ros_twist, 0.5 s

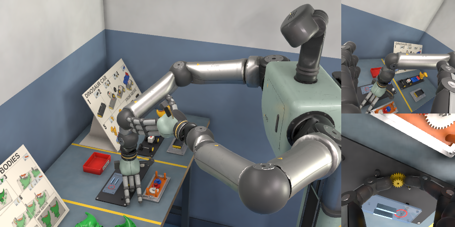R 596 -197 6, 0 1 -100, -17 99 1, 17, tips 0 -18 129, 23 103 129, 0 17 131, -23 100 132. L 514 -34 445, 57 -82 -7, -76 -56 33, 126, tips 0 76 145, 23 -74 147, 0 -74 147, -23 -74 147. Camera 527 1134 1118, -5 -86 -50, -100 5 2

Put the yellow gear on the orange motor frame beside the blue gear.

right_twist: {linear: {x: 0.000, y: 0.000, z: 0.000}, angular: {x: 0.00, y: 0.00, z: 0.00}}
right_gripper: {position: 0.002}
right_thumb: {thumb_x: 0.000, thumb_y: 0.001, thumb_z: -0.003}
right_index: {index_x: 0.000, index_y: -0.018, index_z: 0.016}
right_middle: {middle_x: 0.000, middle_y: -0.002, middle_z: -0.005}
right_ring: {ring_x: 0.000, ring_y: -0.014, ring_z: 0.013}
left_twist: {linear: {x: 0.000, y: 0.000, z: 0.000}, angular: {x: 0.00, y: 0.00, z: 0.00}}
left_gripper: {position: 0.126}
left_thumb: {thumb_x: 0.000, thumb_y: 0.000, thumb_z: 0.000}
left_index: {index_x: 0.000, index_y: 0.000, index_z: 0.000}
left_middle: {middle_x: 0.000, middle_y: 0.000, middle_z: 0.000}
left_ring: {ring_x: 0.000, ring_y: 0.000, ring_z: 0.000}
